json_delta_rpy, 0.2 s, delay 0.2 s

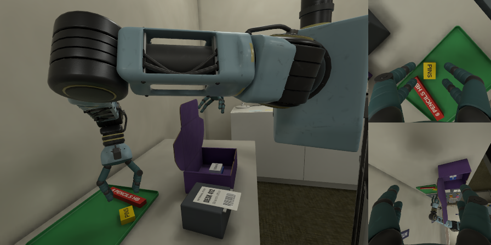R 533 -289 237, 0 71 -70, -100 0 0, 112, tips 19 -66 131, 19 66 131, -19 66 131, -19 -66 131. L 455 326 101, -22 10 -97, 44 90 0, 53, tips 19 35 131, 19 -34 131, -19 -34 131, -19 34 131. Base. Camera -1 562 382, 64 -74 -20, -77 -64 -9

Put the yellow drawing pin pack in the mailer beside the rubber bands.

{"left": {"position": {"x": 0.2, "y": 0.9, "z": -17.2}, "rotation": {"roll": 0.1, "pitch": -0.3, "yaw": 0.0}, "grip": 0.46, "thumb": {"thumb_x": 0.0, "thumb_y": 6.0, "thumb_z": 1.7}, "index": {"index_x": 0.0, "index_y": -10.2, "index_z": 1.7}, "middle": {"middle_x": 0.0, "middle_y": -10.2, "middle_z": 1.7}, "ring": {"ring_x": 0.0, "ring_y": 10.2, "ring_z": 1.7}}}
